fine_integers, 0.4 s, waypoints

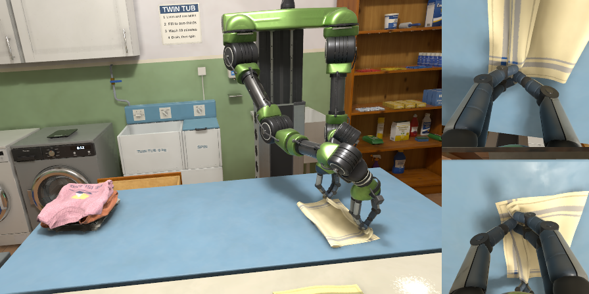R 652 69 897, 4 3 -100, 9 -100 -3, 0, tips 0 -7 145, 12 5 147, -12 2 147. L 430 42 896, 0 3 -100, 9 -100 -3, 0, tips 0 5 146, 12 -3 147, -12 -4 146. Base. Camera 1482 -430 1458, -95 7 -31, 9 99 -6
65156,6879,89673,-31107,-1368,-675,0,0,-658,14547,1151,512,14668,-1152,181,14676,43039,4223,89573,-31077,-1324,1,0,0,487,14581,1152,-346,14720,-1151,-433,14649,0,0,0

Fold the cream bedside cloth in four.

65207,7058,89041,-31089,-1343,-717,39,0,2126,12793,1152,-1645,13506,-1151,-1985,13396,42991,4310,88904,-31063,-1314,22,54,0,-2359,12743,1152,2003,13407,-1151,1653,13507,-1,6,0
